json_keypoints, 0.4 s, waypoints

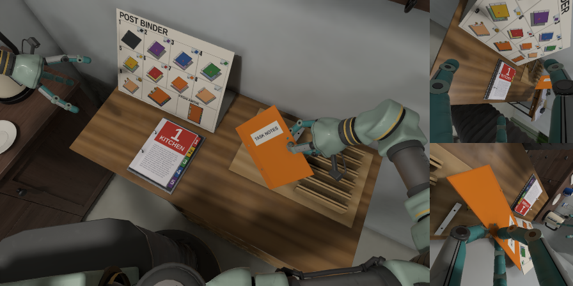R 343 -508 218, 24 57 -79, 44 66 61, 11, tips 0 -19 147, 1 1 138, -19 6 147. L 619 64 234, 2 -71 -71, 42 -64 65, 142, tips 0 82 147, 71 -41 147, -71 -41 147. Base. Camera 99 -289 866, 40 -3 -92, -14 -99 -3
{"right": {"points": [314.9, -576.4, 313.1, 336.6, -518.5, 209.1, 350.0, -498.2, 227.8], "thumb": [0.0, -19.3, 147.3], "index": [0.9, 0.6, 138.2], "middle": [-18.7, 6.4, 147.2]}, "left": {"points": [615.7, 148.6, 319.3, 652.5, 12.4, 286.8, 584.6, 115.5, 181.8], "thumb": [0.0, 82.0, 146.6], "index": [71.1, -41.1, 146.5], "middle": [-71.1, -41.0, 146.5]}, "base": [0.0, 0.0, 0.000]}

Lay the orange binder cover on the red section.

{"right": {"points": [310.4, -486.4, 226.6, 347.1, -396.8, 153.7, 367.0, -389.7, 180.4], "thumb": [0.0, -17.6, 146.5], "index": [-9.4, -4.9, 129.7], "middle": [-14.9, 8.6, 146.7]}, "left": {"points": [615.5, 148.5, 319.4, 652.1, 12.3, 286.9, 584.2, 115.5, 182.0]}, "base": [0.1, 0.1, 0.000]}
